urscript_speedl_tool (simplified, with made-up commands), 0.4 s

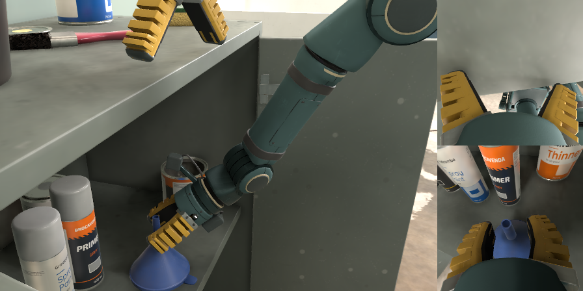R -110 431 603, -81 57 -11, -14 0 99, 47. L -46 97 499, 0 100 0, 62 0 79, 87. Camera 524, 0 41 91, 100 0 0

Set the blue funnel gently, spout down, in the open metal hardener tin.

right: speedl(in_tool([0.000, 0.001, 0.000, 0.00, 0.00, 0.00]), a=5)
right: rq_move(233)
left: speedl(in_tool([0.000, 0.000, 0.000, 0.00, 0.00, 0.00]), a=5)
left: rq_move(1)
